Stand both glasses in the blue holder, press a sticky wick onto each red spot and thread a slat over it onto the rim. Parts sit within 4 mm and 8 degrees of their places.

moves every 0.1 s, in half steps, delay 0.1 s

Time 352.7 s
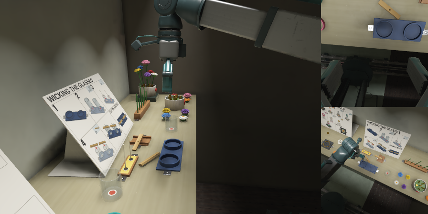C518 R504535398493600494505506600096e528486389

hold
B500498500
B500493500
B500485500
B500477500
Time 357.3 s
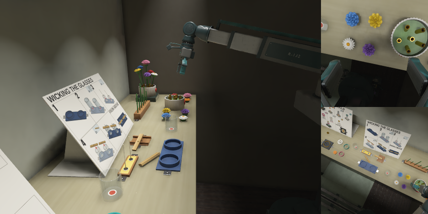C518 R524547526472595490492508599096e562499521

R481566373495482538500
R481566375495482538500
R481566375495482538500
R481568375495480538500
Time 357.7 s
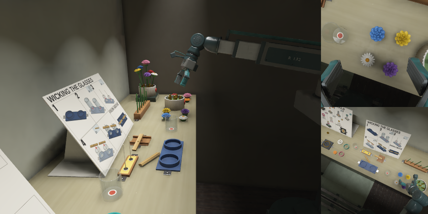C518 R521558506454588484479507598096e570513506

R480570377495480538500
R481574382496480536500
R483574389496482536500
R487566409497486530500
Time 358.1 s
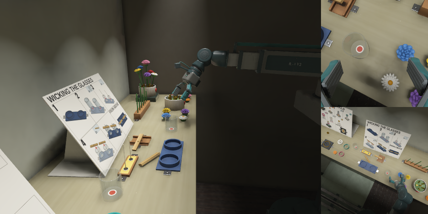C518 R518569486440576476468504595096e576527493

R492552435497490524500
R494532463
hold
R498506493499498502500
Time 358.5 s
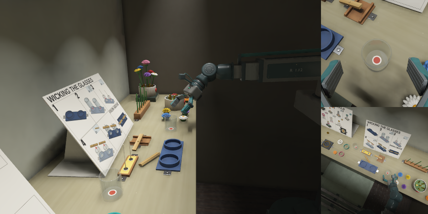C518 R516578474431566471461500592096e579539485

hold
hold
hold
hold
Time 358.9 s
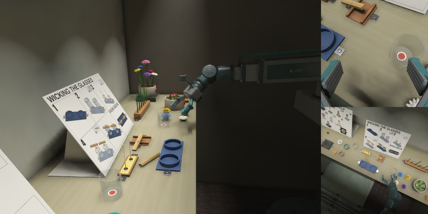C518 R516579473431566470460500592096e579540485

R490494514500492500500
R477492529500484500500
R457494554500472500500
R443502573500464500500
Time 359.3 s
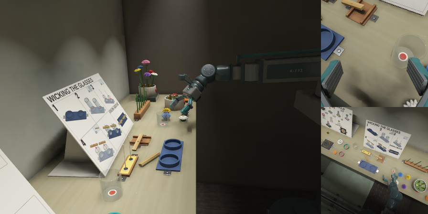C518 R514578475432566468458500591096e577540487

R443510573500464500500
R453514561499468502500
R473512536
hold
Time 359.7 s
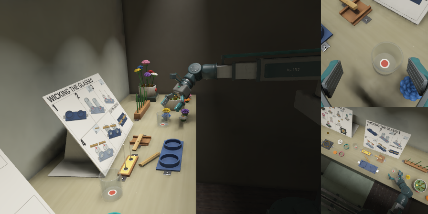C518 R506579485439565456441500581096e564541502

hold
R499502502
hold
hold
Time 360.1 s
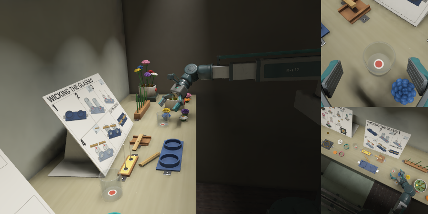C518 R504580488440565453438500578096e562542506

R500500500
R498502499
R493512496
R481526492
R469546486
R461560484500500500482
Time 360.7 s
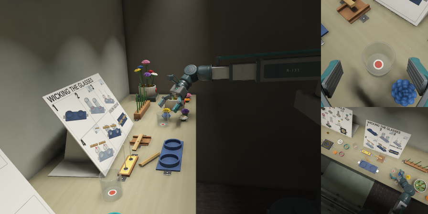C518 R503582487440565453438500578096e561543505

R465558485
R476546491
R487526494
hold
